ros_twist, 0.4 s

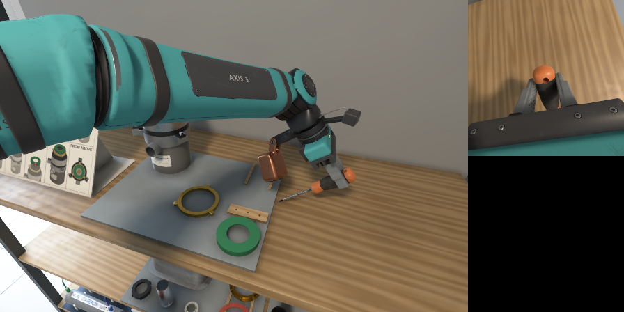R 626 -445 121, -3 -62 -78, -100 5 0, 33. Base. Camera 146 -328 461, 80 23 -55, 28 -96 0

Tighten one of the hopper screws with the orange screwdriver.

twist: {linear: {x: 0.001, y: 0.017, z: -0.011}, angular: {x: 0.00, y: 0.00, z: 0.00}}
gripper: {position: 0.028}
cmd_vel: {linear: {x: 0.000, y: 0.000}, angular: {z: 0.000}}
